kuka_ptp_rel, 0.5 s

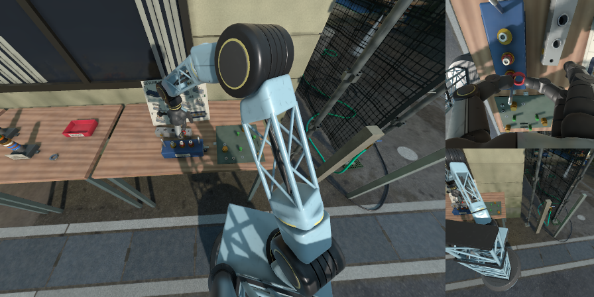R joints -40 39 17 89 -13 54 51, 518 576 973, 0 0 -100, 98 18 0, 19, tips 0 -24 159, 30 95 176, 0 19 160, -30 94 176. Torso joints 485. Base. Camera 10 220 1626, 56 13 -82, 23 -97 0

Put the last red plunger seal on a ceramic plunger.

PTP_REL {A1 -4.42, A2 4.28, A3 1.54, A4 -2.95, A5 -2.56, A6 -0.77, A7 1.68}
GRIP(3.9)
